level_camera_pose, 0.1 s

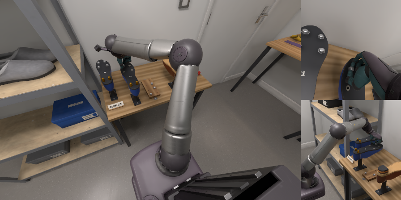R -177 458 630, 0 100 -2, 9 2 100, 4, tips 19 33 106, 18 61 108, 6 44 66, -10 40 59, -21 40 53. Base. Camera 627, 0 79 61, 100 0 0
R456615408500600498509502600004t500500500i500500500m500500500r500500500l500500500 B500500500

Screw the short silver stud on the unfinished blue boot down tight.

R456614407500600500564500577000t500505498i501493497m500500499r500500499l500501499
